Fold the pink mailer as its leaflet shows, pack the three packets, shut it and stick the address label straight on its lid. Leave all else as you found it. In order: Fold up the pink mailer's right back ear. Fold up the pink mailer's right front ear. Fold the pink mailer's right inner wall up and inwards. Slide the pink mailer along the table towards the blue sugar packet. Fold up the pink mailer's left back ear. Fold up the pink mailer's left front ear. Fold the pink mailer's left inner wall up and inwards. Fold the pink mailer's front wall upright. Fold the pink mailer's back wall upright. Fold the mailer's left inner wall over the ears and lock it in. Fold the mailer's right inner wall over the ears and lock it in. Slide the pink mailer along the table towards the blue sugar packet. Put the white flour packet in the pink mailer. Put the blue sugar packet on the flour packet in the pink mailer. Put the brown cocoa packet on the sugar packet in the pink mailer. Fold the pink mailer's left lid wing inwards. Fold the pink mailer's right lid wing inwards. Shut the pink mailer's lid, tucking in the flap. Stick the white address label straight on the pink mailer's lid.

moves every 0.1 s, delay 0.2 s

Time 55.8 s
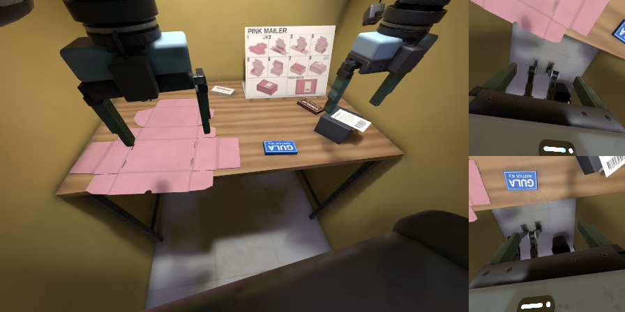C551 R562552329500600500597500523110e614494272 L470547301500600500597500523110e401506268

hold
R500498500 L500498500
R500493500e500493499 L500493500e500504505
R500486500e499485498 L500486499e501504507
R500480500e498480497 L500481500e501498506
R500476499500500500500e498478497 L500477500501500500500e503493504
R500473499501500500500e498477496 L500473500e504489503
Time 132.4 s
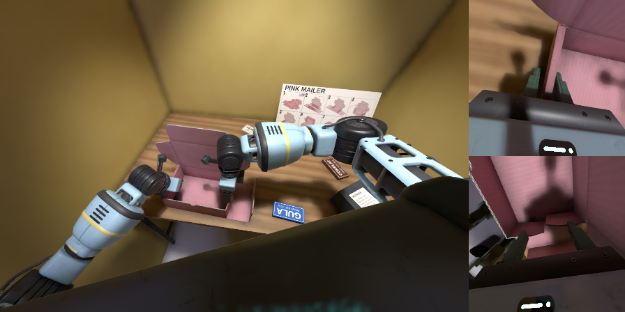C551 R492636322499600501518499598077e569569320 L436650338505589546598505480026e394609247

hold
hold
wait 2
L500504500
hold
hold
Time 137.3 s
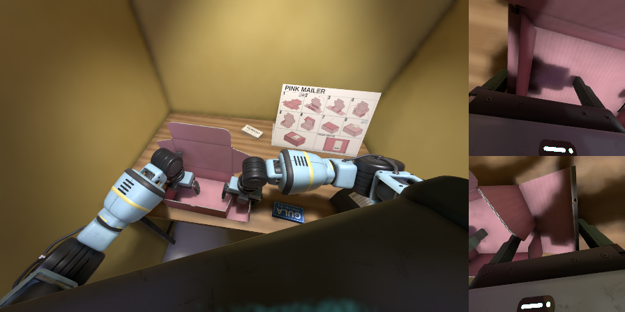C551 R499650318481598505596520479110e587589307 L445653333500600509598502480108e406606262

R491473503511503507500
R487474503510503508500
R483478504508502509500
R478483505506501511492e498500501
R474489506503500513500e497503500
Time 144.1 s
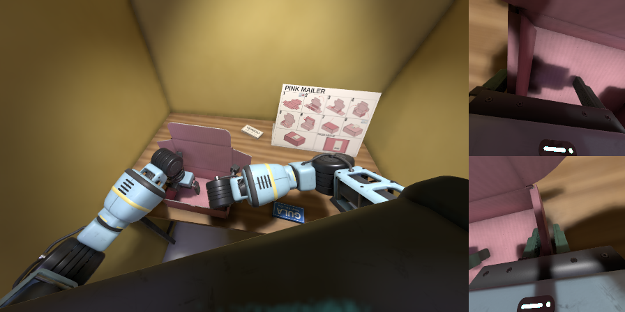C551 R494650327515588545598495479025e562591311 L445653333500600509598502479109e406606262

R502498500501500503500 L500496500
R510500499 L508496499
R518501498500499500500 L517499497500499501500
R522502498499498500500 L522502495500498501500
R523501498 L523502495500498500500
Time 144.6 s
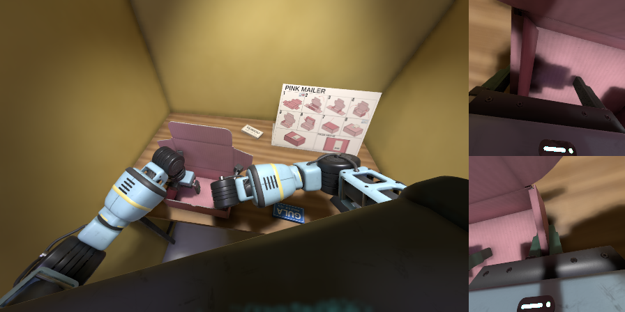C551 R496649327510588546598500479009e567591310 L447651332497600509598505479110e407606262

R523501498500499500500e523494498 L523502495500498500500
R522501497500498500500e523493498 L522502496
R522501498e523495497 L522502496500499500500
R523502498500499500500e523496495 L522502495500498500500
R523501498500499500500e523495495 L522501495
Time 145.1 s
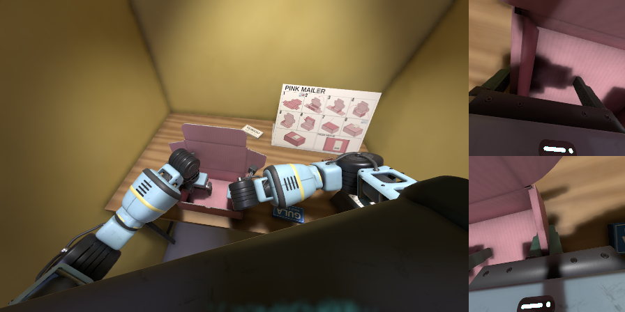C551 R508649326508588546598500483009e579589309 L459651330496599510598506483110e414608264

R520501498500498500521e521494494 L521501496500499500500
R512501499e513497496 L513502497
Re505499499
R500502499 L500502499
R500498500500500500510 L499498500500500499494
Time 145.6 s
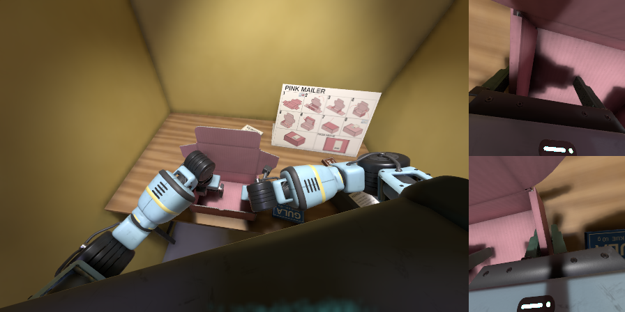C551 R518649325507588547599500485026e590586307 L469651328496599510599506485110e421609265

R501481500 L497485499503500498500
R500463500 L494471497507501497483
R499454500e501480509 L491464496508501496500e480497495
R500457499e500480510 L490465496507500496488e481496497
R500473500 L491464498508500497500
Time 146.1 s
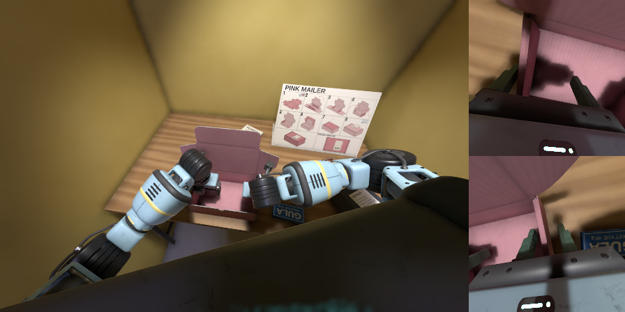C551 R518641325507588547599500485040e591583308 L468644327498599515599504485092e418609263

L492467498507500498500
L495479499504500499500
L498493500
hold
L500501500
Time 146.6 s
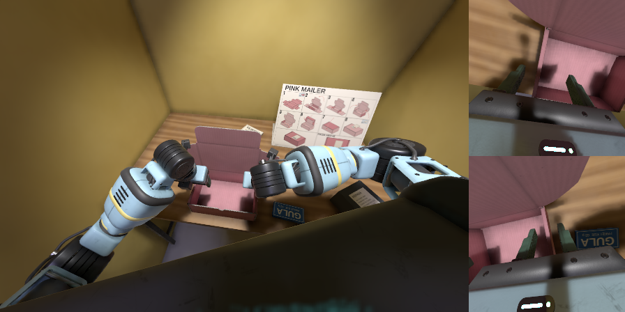C551 R518628325507588547599500485040e591577311 L464627326504596527599500485080e410607263

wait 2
R500500500
R500499499 L500500499
hold
L500500500
hold
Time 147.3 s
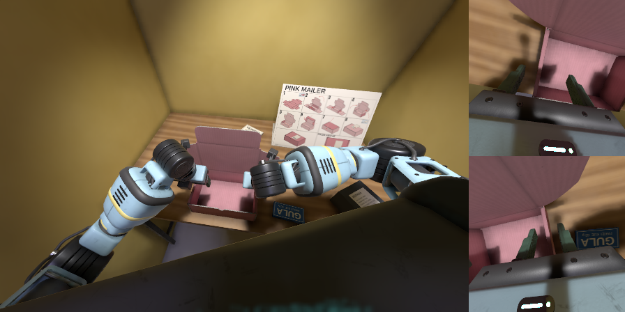C551 R518628325507588547599500485040e591577311 L463627326504596527599500485080e410607263

hold
R497478502500500503500
R493456504501499506500
R492447505502498507500e505475507
R493449504502498508500e505474506
R493449504501498508500 L500500500
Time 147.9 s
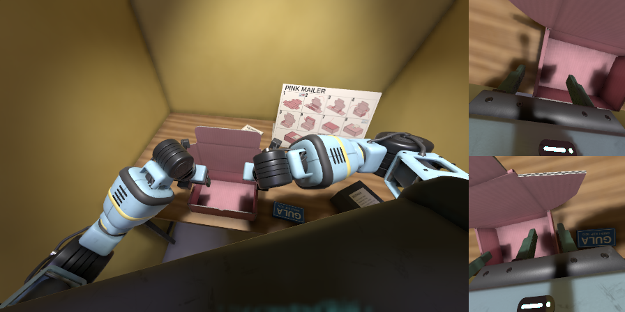C551 R516616326501588548599506486040e592574312 L463627326504596527599500485080e410607263

R493449505501498507500
R492448505502498507500
R491450505501498507500e501469505
R489454506501498507500e501464504
R486458509502498507500e498473504
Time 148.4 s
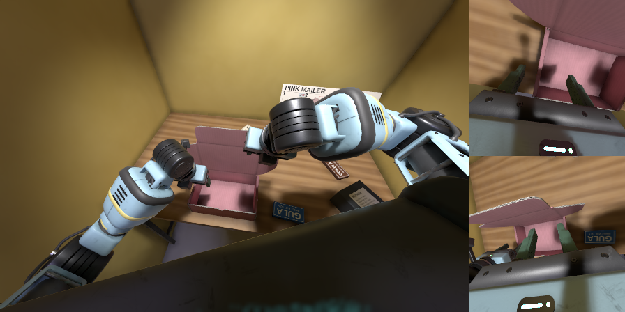C551 R512587328487586550597521491040e593561315 L463627326504596527599500485080e410607263

R480467512502498508500e491486505
R474475516501498508500
R466484521501498508500
R459493524502498507500
R456499526502498507500
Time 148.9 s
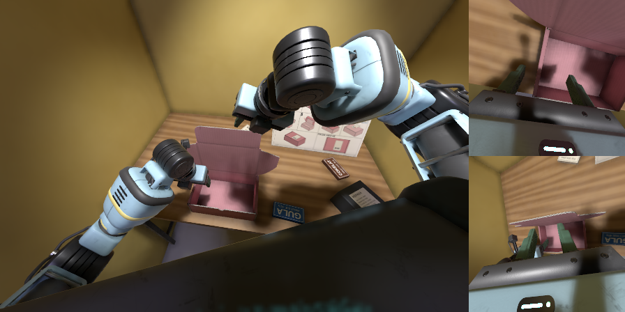C551 R502568335473581551594534495040e590549317 L463626325504596527599501485080e410607263

R457501526502498507500
R473502516501499505500
R491502505
hold
hold
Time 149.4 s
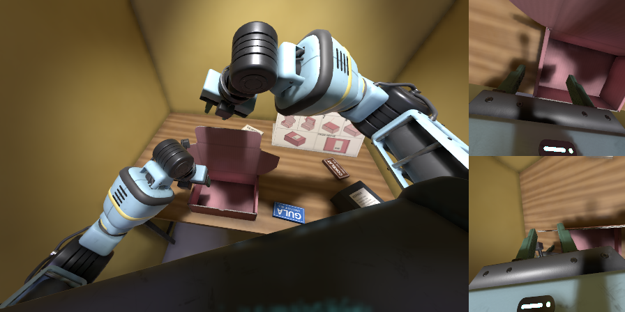C551 R483568346463577552590544498040e576551321 L464627325504596527599500485080e410607263

B501500501
B508500511
B520500528
B533499545
B540499554
